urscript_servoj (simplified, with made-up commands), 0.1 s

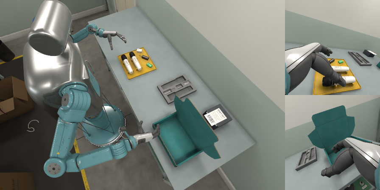R joints -46 31 48 132 83 -33 38, 351 -407 148, 55 66 -50, 77 -63 2, 78, tips 15 0 124, 21 94 126, 4 93 125. L joints -17 38 24 136 78 -51 36, 396 240 172, 18 -83 -53, -98 -15 -9, 96, tips 15 12 123, 21 -106 124, 4 -106 125. Torso joints 282. Base. Camera 244 -614 939, 16 44 -88, 91 -40 -3
right: servoj([-0.7968, 0.5485, 0.8411, 2.2952, 1.4560, -0.5793, 0.6628])
right: rq_move(48)
right: set_thumb([0.015, 0.000, 0.124])
right: set_index([0.021, 0.094, 0.126])
right: set_middle([0.004, 0.093, 0.125])
left: servoj([-0.2940, 0.6558, 0.4167, 2.3662, 1.3533, -0.8829, 0.6213])
left: rq_move(0)
left: set_thumb([0.015, 0.012, 0.123])
left: set_index([0.021, -0.106, 0.124])
left: set_middle([0.004, -0.106, 0.125])
set_torso([0.282])
set_base([0.000, 0.000, 0.0000])

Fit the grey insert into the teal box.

right: servoj([-0.5406, 0.5360, 0.6627, 2.3336, 0.9135, -0.7438, 1.0587])
right: rq_move(79)
right: set_thumb([0.015, 0.007, 0.125])
right: set_index([0.021, 0.090, 0.126])
right: set_middle([0.004, 0.092, 0.125])
left: servoj([-0.2608, 0.7430, 0.4622, 2.2546, 1.4652, -0.9129, 0.4578])
